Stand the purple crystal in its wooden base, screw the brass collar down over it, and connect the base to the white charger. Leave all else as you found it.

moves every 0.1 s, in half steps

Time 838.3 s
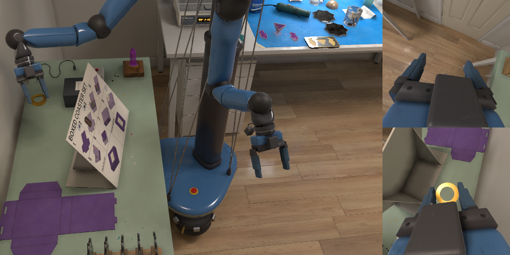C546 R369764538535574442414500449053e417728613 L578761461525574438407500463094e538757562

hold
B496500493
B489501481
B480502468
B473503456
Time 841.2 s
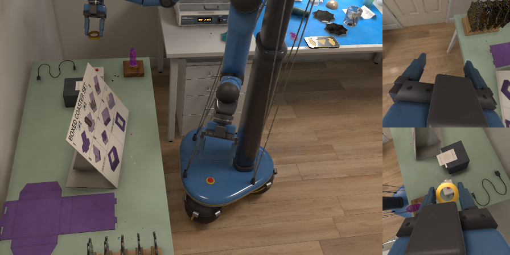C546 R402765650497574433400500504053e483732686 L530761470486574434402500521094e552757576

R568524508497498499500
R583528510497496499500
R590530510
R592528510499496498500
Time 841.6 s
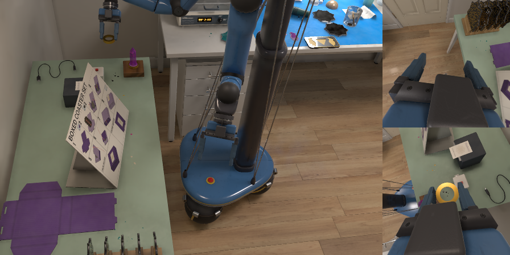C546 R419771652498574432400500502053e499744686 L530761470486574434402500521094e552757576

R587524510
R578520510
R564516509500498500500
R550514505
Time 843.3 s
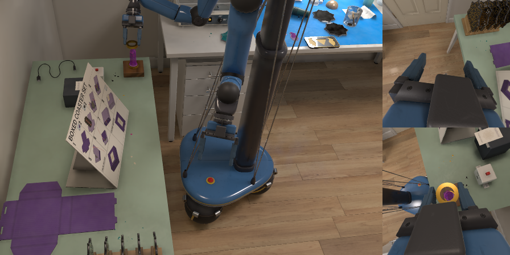C546 R443778655500573432400500501053e520753686 L530761470486574434402500521094e552757576

hold
hold
R500502500
R500508500
R503516501
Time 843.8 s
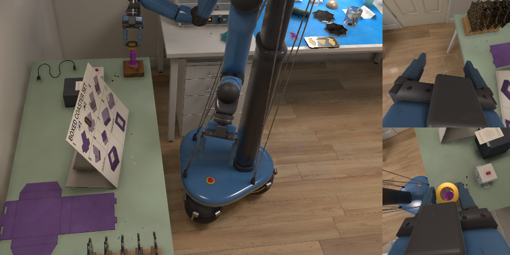C546 R443780655500573432400500500053e521753686 L530761470486574434402500521094e552757576

R503522501
R501528502
R500532500
R500538500
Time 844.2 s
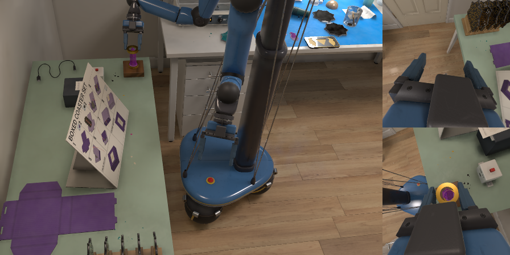C546 R443786655500573432400500500053e522753685 L531761470486574434402500521094e552757576

R500544500
R500550500500500500500
R501552502
R503548501
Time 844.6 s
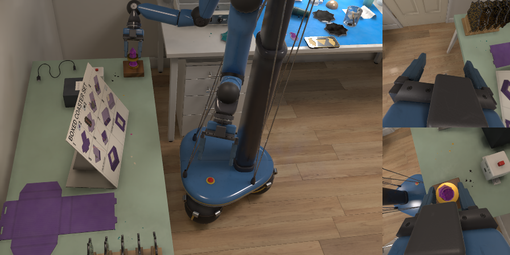C546 R443798655500573432400500500053e522754685 L530761470486574434402500521094e552757576

R502542499
R500534500
R500524500
R500516500
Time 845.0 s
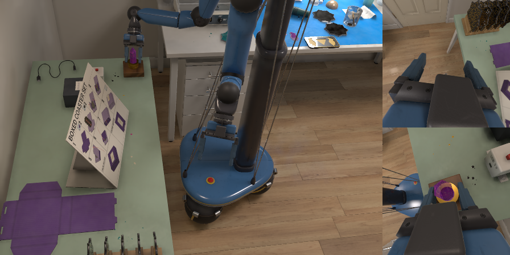C546 R443805655500573432400500500053e522754685 L530761470486574434402500521094e552757576

R500512500
R500506500
R500502500
R500502500
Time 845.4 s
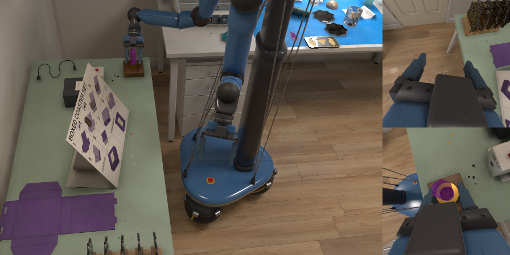C546 R443806655500573432400500500053e522754685 L531761470486574434402500521094e552757576

hold
hold
hold
R498504501500510500500
R498508501500522500500
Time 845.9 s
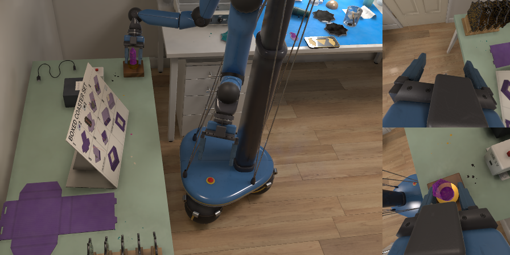C546 R443806655496573432400500506053e523754685 L531761470486574434402500521094e552757576

R496508502500540500500
R495508503500556500500
R495508503500566500500
R495508503502570499500
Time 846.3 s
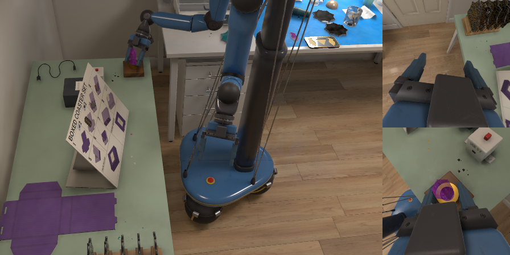C546 R442806656467573440412500547053e538756683 L531761469486574434402500521094e552757576

R496510505501570497500
R496510505501568497500
R497510506501568497500
R497510506499566498500
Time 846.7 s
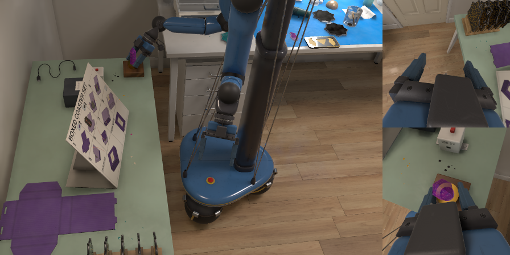C546 R441806657442573464447500585053e553756683 L531761469486574434402500521094e552757576

R499510507499562498500
R499510507499560498500
R499510507499558498500
R501510506499558498500
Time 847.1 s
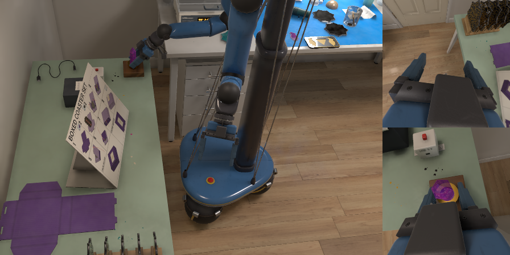C546 R440806658432573494490499600053e557756686 L531761469486574434402500521094e552757576

R501510506498558496500
R501510506498562496500
R502510508499568498500
R504510507497570499500
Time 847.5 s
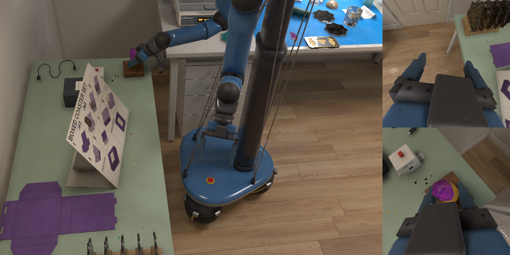C546 R441806659437573527539499592053e548757684 L531761470486574434402500521094e552757576

R504510507497570499500
R504510507497570499500
R506510506497570499500
R505510504497570499500
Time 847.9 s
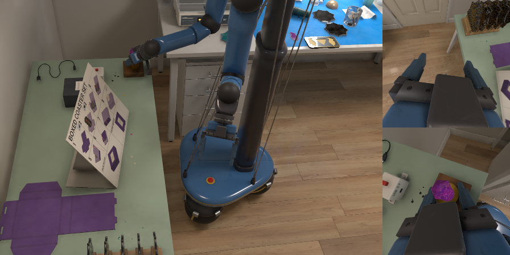C546 R441806660459573555580500560053e533755674 L531761470486574434402500521094e552757576

R506510503497570499500
R506510503497570499500
R506510503497570499500
R507510501497566499500
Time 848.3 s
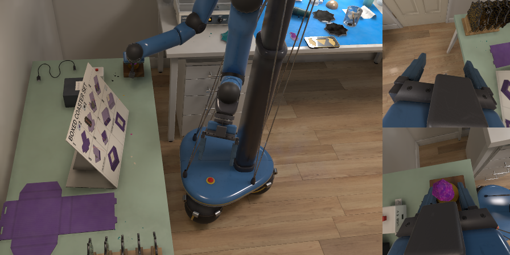C546 R443806661493573568599500511053e516749663 L531761470486574434402500521094e552757576

R506510499497560499500
R504510500497544499500
R503510501498528501500
R502508499498514501500
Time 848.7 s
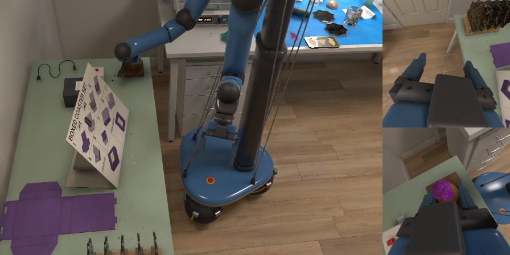C546 R444806661513573568598500482053e504743659 L531761470486574434402500521094e552757576

R500508500497504499514
R500506500
R500504500
R500502500
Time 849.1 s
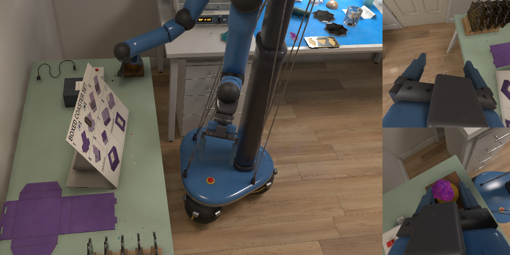C546 R444807661513573567598500481067e503743659 L531761470486574434402500521094e552757576

hold
hold
hold
hold
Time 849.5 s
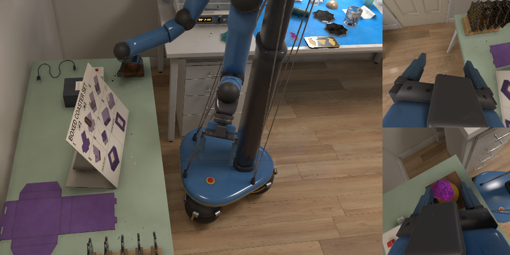C546 R444807661513573567598500481067e503743659 L531761470486574434402500521094e552757576

hold
R500500500500498500500
R498500501501488502500
R498500501501472502500
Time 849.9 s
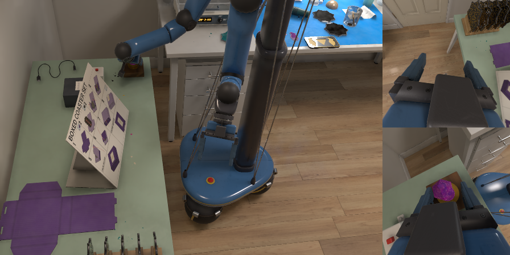C546 R443807661508573568599500488067e505744660 L530761470486574434402500521094e552757576

R496500502500448500500
R493500499500428500500
R495500498500416500500
R495500498501412502500
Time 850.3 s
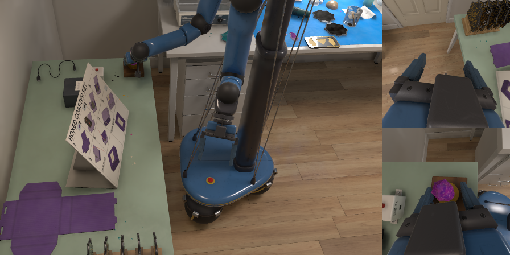C546 R442807661471574561590500543067e522752667 L531761469486574434402500521094e552757576

R494500497501410502500
R493500495500408500500
R493500495500410500500
R496502493500412500500
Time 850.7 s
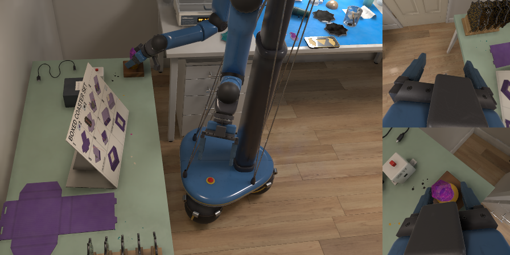C546 R441806659439574529542500591067e543757681 L531761470486574434402500521094e552757576

R498502492501420502500
R499500494499430503500
R499500494500436500500
R499500494500440500500
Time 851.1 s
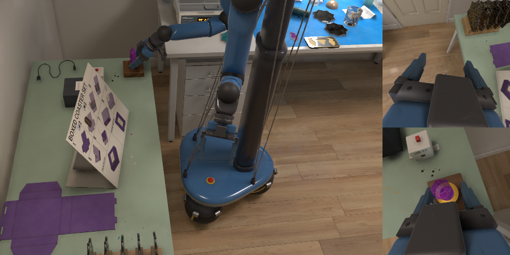C546 R440806658432573493490500600067e555756686 L531761470486574434402500521094e552757576

R500500496500442500500
R503500496501440502500
R502500495501438502500
R502500495500436500500
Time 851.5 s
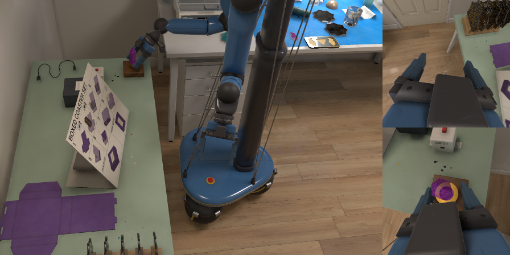C546 R441807657442573464447500585067e555756683 L531761470486574434402500521094e552757576

R503500494500430500500
R505500493502420499500
R506500494502412499500
R507500496500410500500
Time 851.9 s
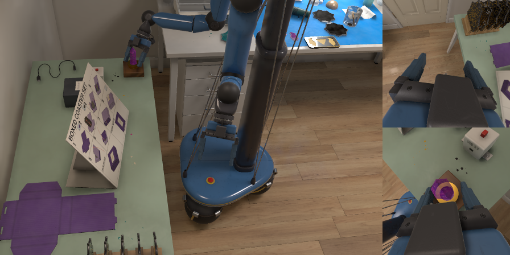C546 R442807656474573437408499538067e540756683 L531761470486574434402500521094e552757576

R507500496500410500500
R508500498502408499500
R509500500502408499500
R510500501502414499500
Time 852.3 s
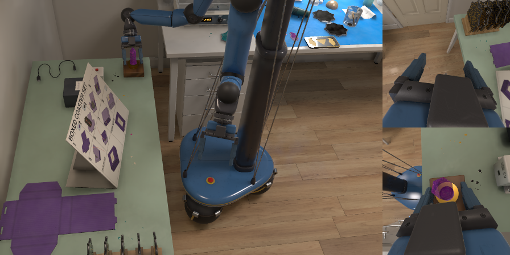C546 R444807656519573434404499471067e514751686 L530761470486574434402500521094e552757576

R508498502502426499500
R505498502502446499500
R504498503502468499460
R503500501501486502460
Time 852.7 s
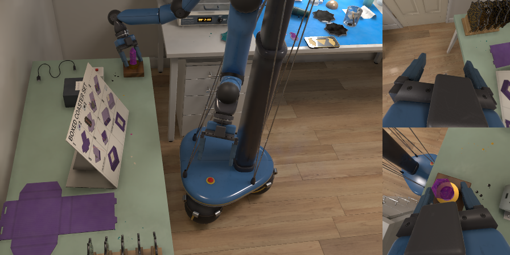C546 R445806656541573446420500439067e498743685 L530761469486574434402500521094e552757576

R500500500501496502460
hold
R500498500500500500460
R500500500500500500490
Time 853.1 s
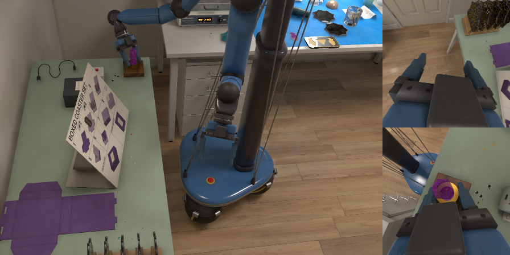C546 R445806656541573446421500439054e498743684 L530761470486574434402500521094e552757576

R500502500500504500490
R500504500500514500490
R499506498500526500500
R497508499500542500500
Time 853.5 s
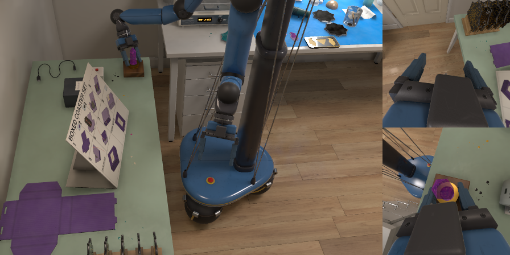C546 R444807656533573441413500451053e501745685 L531761470486574434402500521094e552757576

R495508498500556500500
R495508498500564500500
R493508499500568500500
R493506499500568500500
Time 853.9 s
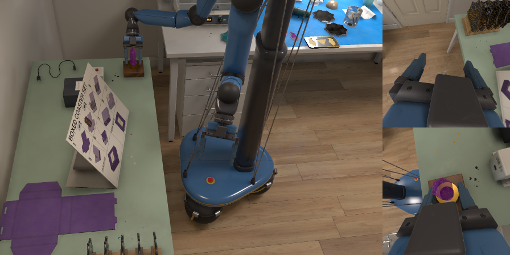C546 R443807655501573432400499497053e518752686 L531761470486574434402500521094e552757576

R494506501500568500500
R494506501499568498500
R492506502499568498500
R493506504500568500500
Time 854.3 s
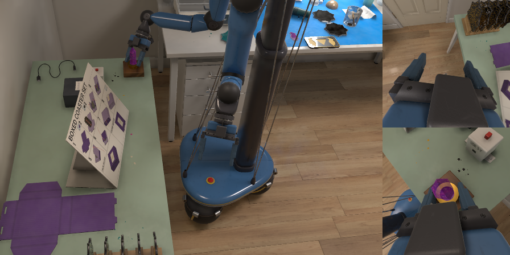C546 R442807656468573440412499547053e538756683 L531761470486574434402500521094e552757576

R493506504500568500500
R494508506499568498500
R494508506499568498500
R497508506499564498500
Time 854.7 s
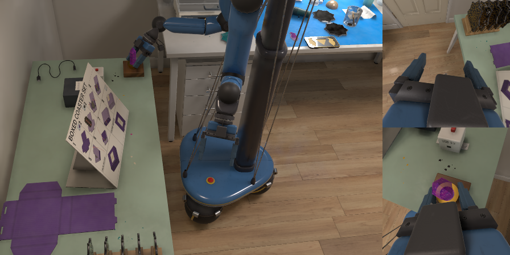C546 R441807657442573464446499584053e553756683 L531761469486574434402500521094e552757576

R497508506499562498500
R497508506499558498500
R498508505499556498500
R498508505499558498500
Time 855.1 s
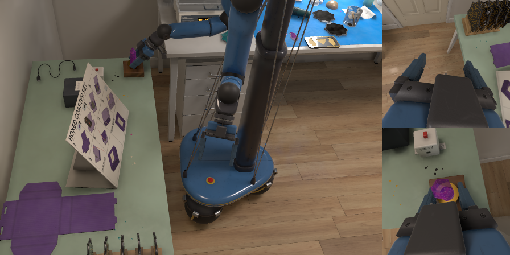C546 R440807658432573493488499599053e557756685 L531761469486574434402500521094e552757576

R498508505497560499500
R499508507497562499500
R499508507497564499500
R501508506497566499500
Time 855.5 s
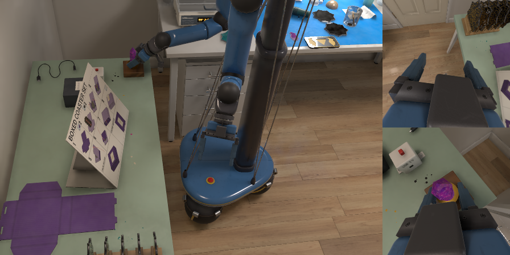C546 R441807659436573525536499593053e549757684 L531761469486574434402500521094e552757576

R501508506497568499500
R502508508497568499500
R504508507498568501500
R503508505498568501500
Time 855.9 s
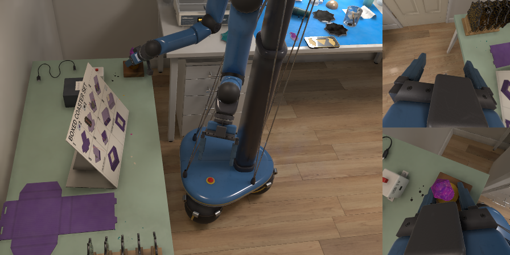C546 R441807660457572554577499563053e534756675 L531761469486574434402500521094e552757576

R505508504496568500500
R505508504496568500500
R505508504498566501500
R505508504498564501500
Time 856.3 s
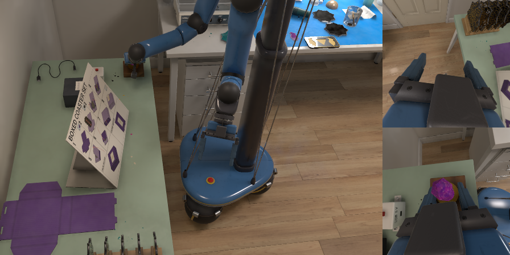C546 R443807661488573568599500517053e518750664 L531761469486574434402500521094e552757576

R505508502498562501500
R504508503498552501500
R503506501498536501500
R501506502498520501500
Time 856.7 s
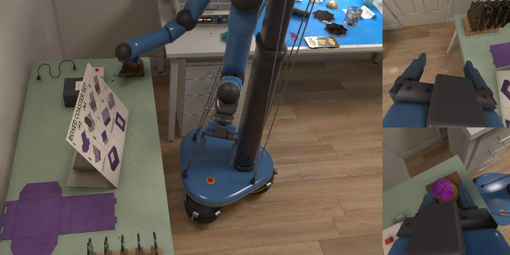C546 R444807661511573568599500483053e505744659 L531761470486574434402500521094e552757576

R501506502498508501500
R499504503498502501514
R499502503
R499500503
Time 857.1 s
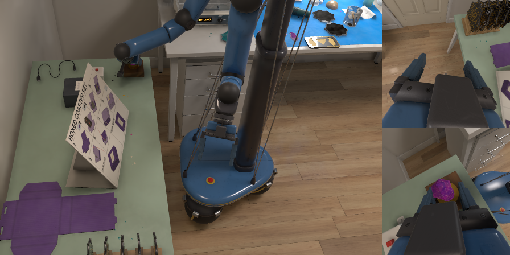C546 R444807661512573567598500482064e504743659 L531761469486574434402500521094e552757576

hold
hold
hold
hold
hold
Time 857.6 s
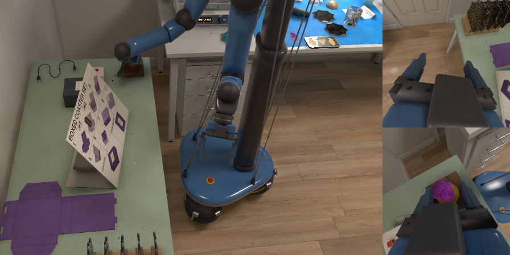C546 R444807661512573567598500482067e504743659 L531761470486574434402500521094e552757576

R499498498500488500500
R499498498500470500500
R498500501500448500500
R496500500500428500500
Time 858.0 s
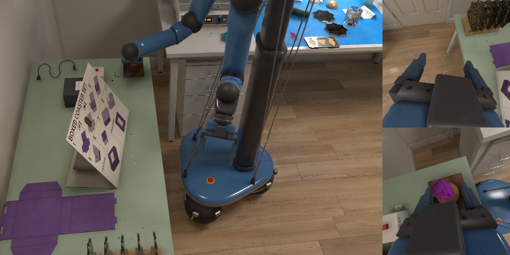C546 R443807661492573567599500511067e512748662 L530761469487574434402500521094e552757576

R495500498500416500500
R494500497500412500500
R492500498501410502500
R493500495501410502500
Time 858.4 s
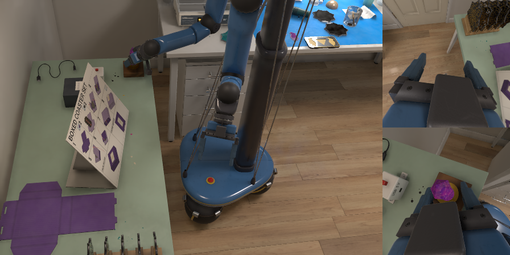C546 R441807660452573547570500571067e533755674 L531761470486574434402500521094e552757576

R494502494500410500500
R496502493500412500500
R499500494501420502500
R499500494501430502500
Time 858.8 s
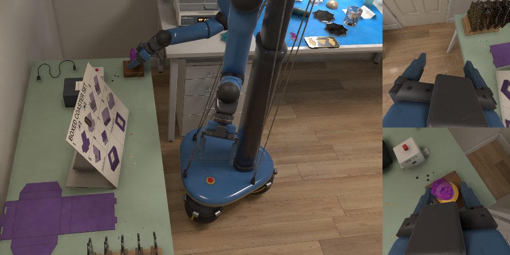C546 R441807659433573510514500599067e551756685 L531761470486574434402500521094e552757576

R499502494500436500500
R499502494500440500500
R500500496500442500500
R501500497500440500500
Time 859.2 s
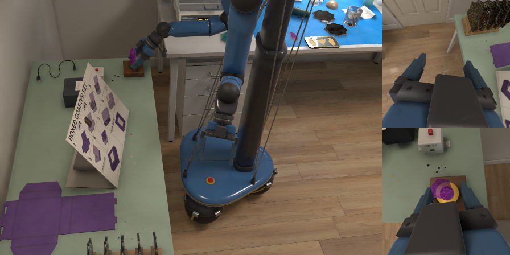C546 R441807657436574479469500595067e557756685 L531761470486574434402500521094e552757576

R502500495500438500500
R503500494500436500500
R503500494500430500500
R505500493500420500500
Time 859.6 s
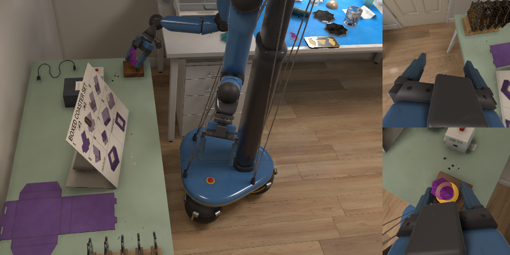C546 R442807656455573449426500567067e550757682 L531761470486574434402500521094e552757576

R505498493501412502500
R507498496501410502500
R508500498500408500500
R509500500501408497500
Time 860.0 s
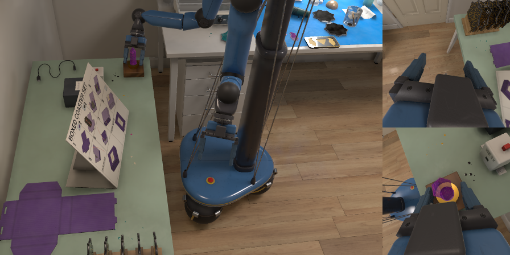C546 R443807655496573431400499504067e527755685 L531761470486574434402500521094e552757576

R509500500502410499500
R509500500502414499500
R508500502502426499500
R505498502502446499500
